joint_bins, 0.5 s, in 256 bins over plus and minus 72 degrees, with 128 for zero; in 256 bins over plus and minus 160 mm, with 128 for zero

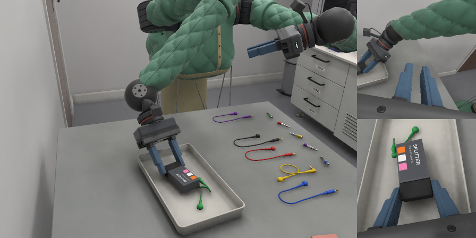R joints 115 -16 131 104 -56 -62 65, 870 -474 28, 69 14 -71, 21 -98 1, 46. L joints 86 14 -71 74 142 -73 115, 802 -211 281, -49 -80 -35, -85 52 1, 13. Torso joints 532. Camera 1529 -729 526, -82 34 -46, 39 92 0

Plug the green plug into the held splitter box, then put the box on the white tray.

129 128 129 134 130 125 122 84 128 128 128 128 128 128 128 31 128
